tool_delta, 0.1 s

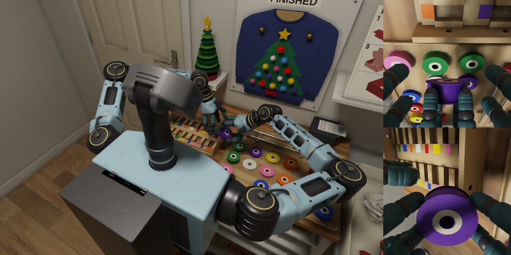R 122 674 721, -62 71 34, 62 71 -34, 42, tips 19 -29 130, 19 29 131, -19 29 131, -19 -29 131. L 86 652 740, 34 92 -19, 49 0 87, 72, tips 19 44 131, 19 -44 132, -19 -44 132, -19 45 132. Base. Camera 802, -3 66 75, 100 4 0

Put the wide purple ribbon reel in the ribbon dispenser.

R500500500500500500485t500513497i500478493m500479494r500522493 L498500517500500500493t500496500i500504500m500504500r500496500 B500500500
